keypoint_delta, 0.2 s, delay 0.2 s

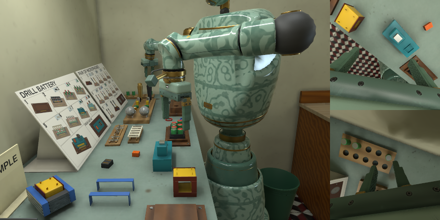R -121 239 1673, -10 97 21, 87 -1 50, 35. L 23 237 681, 0 100 0, -47 0 88, 110. Base. Camera 1198, -1 29 96, 100 3 0

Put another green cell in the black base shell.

R508567507498499504500500501 L500500500 B500500500
